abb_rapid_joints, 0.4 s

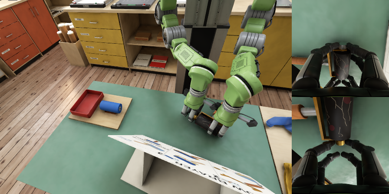R joints -23 -23 80 43 43 -125 97, 453 -45 29, 0 -1 -100, 86 -51 0, 22, tips 19 -19 146, 18 19 146, -18 8 143, -18 -9 143. L joints -17 -7 67 41 135 126 -60, 514 69 32, 0 0 -100, 85 -53 0, 15, tips 18 21 146, 18 -9 146, -18 -40 146, -18 35 146. Torso joints 673. Base. Camera 884 -123 603, -65 -20 -73, -21 97 -8
T_ROB_R: MoveAbsJ [-22.7,-22.5,79.5,43.2,43.3,-125.0,97.2], vmax, fine, tool0;
T_ROB_R: g_MoveTo 22.0;
T_ROB_R: Set_thumb [18.7,-19.4,146.4];
T_ROB_R: Set_index [18.4,18.6,146.4];
T_ROB_R: Set_middle [-18.4,8.4,143.0];
T_ROB_R: Set_ring [-18.4,-9.1,143.0];
T_ROB_L: MoveAbsJ [-16.6,-6.5,66.9,40.9,135.5,126.1,-59.8], vmax, fine, tool0;
T_ROB_L: g_MoveTo 14.7;
T_ROB_L: Set_thumb [18.1,21.3,145.5];
T_ROB_L: Set_index [18.4,-9.4,146.3];
T_ROB_L: Set_middle [-18.4,-39.5,146.3];
T_ROB_L: Set_ring [-18.4,34.9,145.8];
Set_torso [673.0];
Set_base [0.0,0.0,0.0];

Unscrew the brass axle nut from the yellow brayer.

T_ROB_R: MoveAbsJ [-8.9,12.8,64.5,4.7,77.3,-140.6,96.2], vmax, fine, tool0;
T_ROB_R: g_MoveTo 25.0;
T_ROB_R: Set_thumb [18.7,-21.2,146.4];
T_ROB_R: Set_index [18.4,20.7,146.5];
T_ROB_R: Set_middle [-18.4,19.2,146.2];
T_ROB_R: Set_ring [-18.4,-18.8,146.2];
T_ROB_L: MoveAbsJ [-16.6,-6.5,66.9,40.8,135.3,126.3,-59.9], vmax, fine, tool0;
T_ROB_L: g_MoveTo 0.1;
T_ROB_L: Set_thumb [18.1,-2.6,134.7];
T_ROB_L: Set_index [18.4,23.9,124.9];
T_ROB_L: Set_middle [-18.4,-0.2,133.4];
T_ROB_L: Set_ring [-18.4,-1.8,133.0];
